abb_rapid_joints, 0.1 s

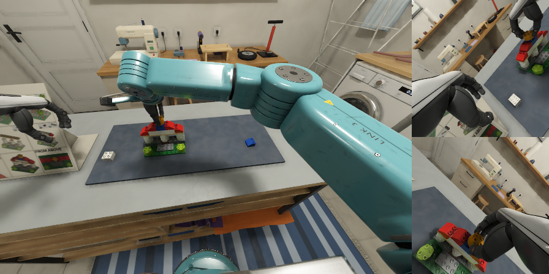R joints 103 -7 -88 71 57 -84 77, 563 111 1002, 0 0 -100, 100 4 0, 24, tips 15 27 124, 24 66 125, 6 65 125. L joints 121 82 -98 114 83 -66 24, 492 381 1042, 0 0 -100, -98 17 0, 42, tips 15 -19 124, 24 -75 125, 6 -75 125. Torso joints 262. Base. Head -7 47. Camera 165 -9 1316, 68 -8 -73, -12 -99 0
T_ROB_R: MoveAbsJ [103.4,-7.3,-87.9,70.7,57.0,-84.0,77.2], vmax, fine, tool0;
T_ROB_R: g_MoveTo 23.7;
T_ROB_R: Set_thumb [15.4,26.5,123.9];
T_ROB_R: Set_index [23.9,65.6,124.9];
T_ROB_R: Set_middle [6.2,64.9,125.4];
T_ROB_L: MoveAbsJ [120.8,81.8,-98.3,113.7,83.4,-66.5,24.1], vmax, fine, tool0;
T_ROB_L: g_MoveTo 41.7;
T_ROB_L: Set_thumb [15.2,-18.5,123.9];
T_ROB_L: Set_index [24.1,-75.3,125.2];
T_ROB_L: Set_middle [6.4,-75.1,125.0];
Set_torso [262.3];
Set_base [0.0,0.0,0.0];
Set_head [-6.9,47.1];

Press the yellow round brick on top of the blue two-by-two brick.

T_ROB_R: MoveAbsJ [103.1,-7.4,-88.2,70.8,56.5,-83.6,77.3], vmax, fine, tool0;
T_ROB_R: g_MoveTo 8.7;
T_ROB_R: Set_thumb [16.7,50.4,115.9];
T_ROB_R: Set_index [22.2,54.7,121.7];
T_ROB_R: Set_middle [5.6,52.6,120.0];
T_ROB_L: g_MoveTo 41.8;
T_ROB_L: Set_thumb [15.3,-18.4,123.9];
T_ROB_L: Set_index [24.1,-75.2,125.2];
T_ROB_L: Set_middle [6.4,-75.8,125.0];
Set_head [-6.7,47.1];
